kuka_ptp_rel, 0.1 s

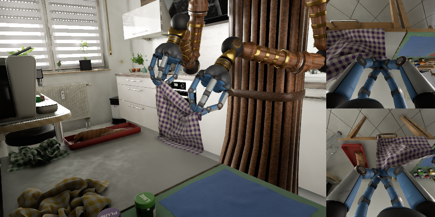R joints -63 -23 32 146 -4 -102 -11, 453 -143 999, 46 0 -89, 63 70 33, 5, tips 0 -12 175, 10 -1 174, -2 12 174, -12 1 174. L joints -19 -29 -14 134 -28 -68 -14, 455 86 918, 67 0 -75, -53 71 -47, 5, tips 0 14 176, 13 2 174, -1 -11 174, -12 -1 174. Torso joints 494. Base. Camera 1007 630 1100, -58 -79 -22, -80 60 -5

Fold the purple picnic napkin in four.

R: PTP_REL {A1 0.07, A2 0.51, A3 0.44, A4 -0.54, A5 0.14, A6 0.15, A7 -0.53}
R: GRIP(0.0)
L: PTP_REL {A1 0.06, A2 0.39, A3 0.08, A4 -0.28, A5 0.19, A6 -0.08, A7 -0.10}
L: GRIP(0.0)
